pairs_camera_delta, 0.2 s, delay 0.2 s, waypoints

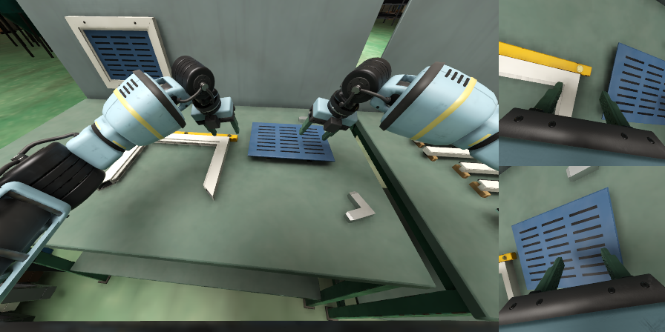R 211 -106 543, -17 35 92, 97 21 10, 70. L -80 -118 555, 20 36 91, 98 -5 -20, 70. Base. Head 0 47. Camera 403, 0 -68 -73

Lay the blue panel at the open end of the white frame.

R: position x=+48 y=-7 z=+5 rotation rx=-1.2 ry=-1.7 rz=+1.0 | L: position x=+92 y=-10 z=+7 rotation rx=-2.8 ry=+2.6 rz=-1.7 | base forward=+0 left=+0 turn_left=-0.1
